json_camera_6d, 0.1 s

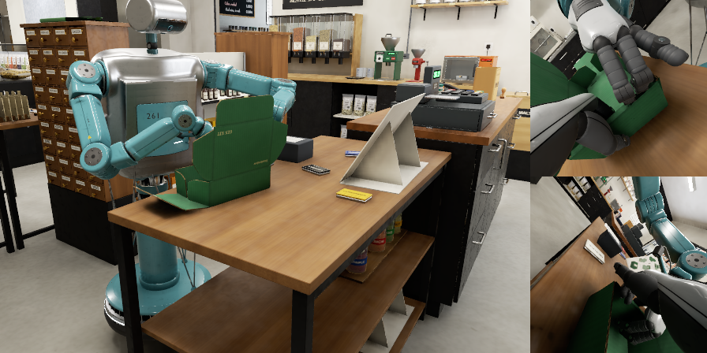R -106 -39 1351, 32 92 24, 79 -40 47, 0, tips 65 96 80, 23 70 99, 5 73 106. L -31 2 1341, 11 90 41, 68 -38 63, 6, tips 15 -37 124, 21 -58 125, 5 -59 124. Base. Camera 425, 0 -95 -30
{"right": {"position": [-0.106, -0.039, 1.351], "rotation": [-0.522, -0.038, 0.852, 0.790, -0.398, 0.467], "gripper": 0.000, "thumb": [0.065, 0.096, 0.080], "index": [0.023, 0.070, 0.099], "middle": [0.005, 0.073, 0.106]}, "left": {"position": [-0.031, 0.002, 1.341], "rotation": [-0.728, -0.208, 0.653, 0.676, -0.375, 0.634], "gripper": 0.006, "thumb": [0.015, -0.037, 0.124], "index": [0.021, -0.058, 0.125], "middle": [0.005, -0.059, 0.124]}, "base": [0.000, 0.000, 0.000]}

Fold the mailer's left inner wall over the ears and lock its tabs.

{"right": {"position": [-0.111, -0.016, 1.357], "rotation": [-0.541, -0.054, 0.839, 0.801, -0.336, 0.495], "gripper": 0.000, "thumb": [0.065, 0.096, 0.079], "index": [0.023, 0.070, 0.100], "middle": [0.007, 0.065, 0.107]}, "left": {"position": [-0.030, 0.003, 1.340], "rotation": [-0.728, -0.210, 0.653, 0.676, -0.377, 0.633], "gripper": 0.008, "thumb": [0.015, -0.037, 0.124], "index": [0.021, -0.059, 0.125], "middle": [0.005, -0.061, 0.124]}, "base": [0.000, 0.000, 0.000]}
